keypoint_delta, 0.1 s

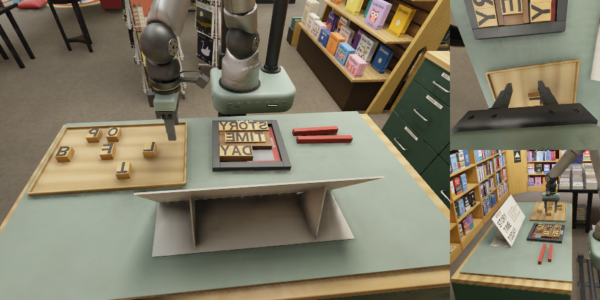R -131 415 508, 0 100 0, 5 0 -100, 54. Camera 498, 1 70 72, 100 -2 0

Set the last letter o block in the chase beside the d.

R439500511500500499500500499
